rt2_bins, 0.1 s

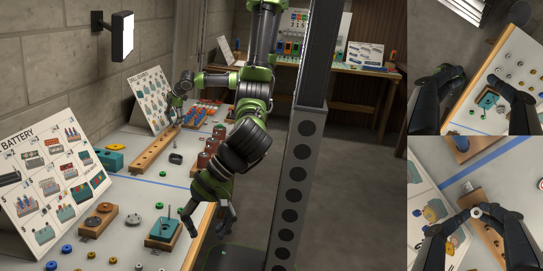R 484 -206 55, -1 0 -100, -93 38 1, 13, tips 0 -15 145, 12 15 147, -12 14 146. L 99 723 153, 0 0 -100, 91 42 0, 43, tips 0 30 145, 12 -29 146, -12 -29 147. Base. Camera -19 1394 648, 20 -91 -36, -97 -24 8

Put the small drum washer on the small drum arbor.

0 124 133 142 128 128 128 255 128 128 128 128 128 128 128 128 128 128 128 128 128 128 128 169 128 128 128 128 128 128 128 128 128 128 128 128
